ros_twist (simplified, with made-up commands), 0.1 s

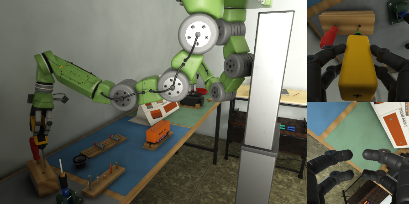R 359 -432 216, 26 -23 -94, 72 -60 35, 14, tips 18 -15 131, 18 15 131, -18 14 130, -18 -15 130. L 607 422 251, 11 23 -97, -92 39 -1, 35, tips 18 25 146, 18 -25 146, -18 -26 146, -18 25 146. Base. Camera -148 871 599, 48 -82 -30, -87 -50 -2

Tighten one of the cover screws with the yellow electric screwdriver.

right_twist: {linear: {x: 0.000, y: 0.000, z: 0.000}, angular: {x: 0.00, y: 0.00, z: 0.00}}
right_gripper: {position: 0.014}
right_thumb: {thumb_x: 0.000, thumb_y: 0.000, thumb_z: 0.000}
right_index: {index_x: 0.000, index_y: 0.000, index_z: 0.000}
right_middle: {middle_x: 0.000, middle_y: 0.000, middle_z: 0.000}
right_ring: {ring_x: 0.000, ring_y: 0.000, ring_z: 0.000}
left_twist: {linear: {x: -0.045, y: -0.229, z: 0.082}, angular: {x: 0.12, y: -0.22, z: -0.84}}
left_gripper: {position: 0.020}
left_thumb: {thumb_x: 0.000, thumb_y: 0.000, thumb_z: 0.000}
left_index: {index_x: 0.000, index_y: 0.000, index_z: 0.000}
left_middle: {middle_x: 0.000, middle_y: 0.000, middle_z: 0.000}
left_ring: {ring_x: 0.000, ring_y: 0.000, ring_z: 0.000}
cmd_vel: {linear: {x: 0.000, y: 0.000}, angular: {z: 0.00}}
